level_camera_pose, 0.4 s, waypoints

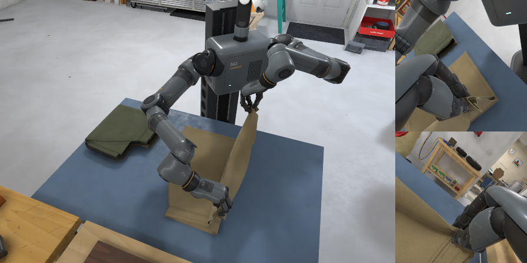R 82 775 451, 30 95 -11, 90 -32 -30, 1, tips 16 35 124, 24 52 126, 6 53 126, -13 48 121. L 219 666 833, 13 99 -6, 92 -14 -36, 0, tips 14 -37 124, 24 -50 125, 6 -53 125, -13 -48 121. Base. Camera 1701, 0 70 72, 100 0 0
R521694363530595489590468470001t500500500i500500500m500500500r500500500 L555667458513599494592486464000t500500500i500500500m500500500r500500500 B500500500

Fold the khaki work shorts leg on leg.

R522693362529595489590469469000t506542477i498473486m500485492 L558665457513599495592486464000t509458477i498524487m500514492
